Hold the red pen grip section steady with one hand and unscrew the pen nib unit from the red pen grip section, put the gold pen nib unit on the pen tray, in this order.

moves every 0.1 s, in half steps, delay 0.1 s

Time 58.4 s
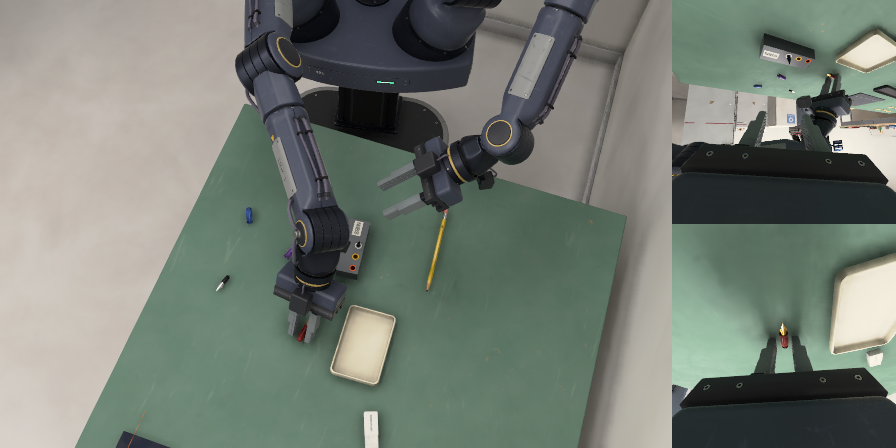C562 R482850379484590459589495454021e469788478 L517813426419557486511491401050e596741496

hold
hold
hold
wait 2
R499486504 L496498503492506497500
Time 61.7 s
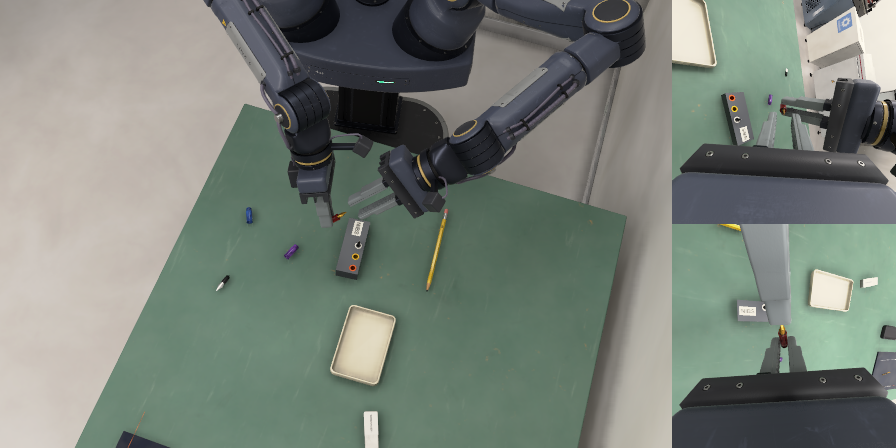C562 R494824422517591462490463408011e442744505 L505815424419557486443430542021e612771482

L490504503500500500495e497514490
L484510502500500498500e494516487
L480512503e488510486
L476514502e487516484
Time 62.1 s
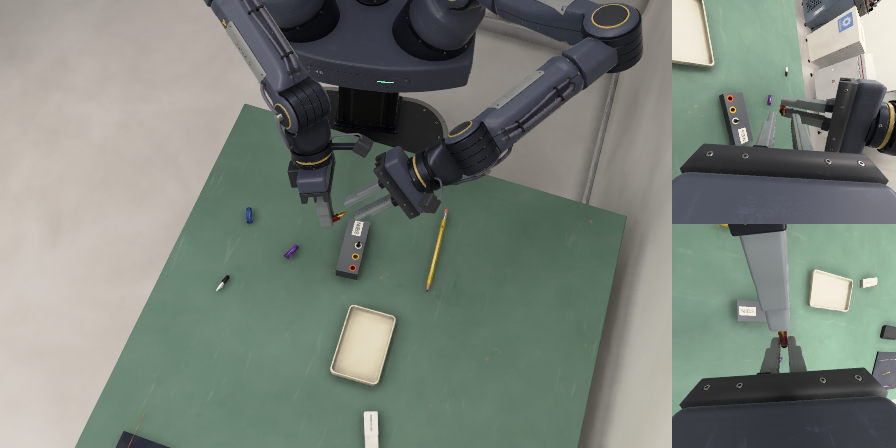C562 R494824422517591462490463408011e442744505 L502817424420558486442430542016e611773480

L478514499e487518484
L484510498e490518485
L490508499e495514491
Le497510494
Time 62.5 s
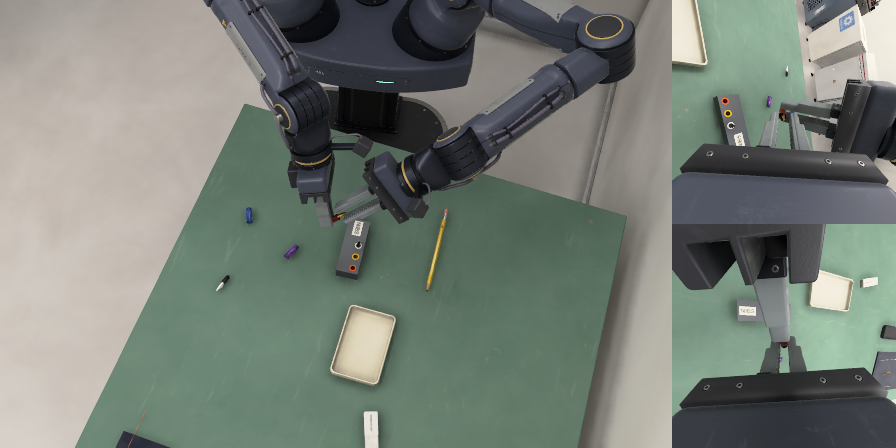C562 R494824422517591462490463408011e442744505 L499820423420558486442430542016e609776477

hold
L498498502
L498498502500498500485
hold
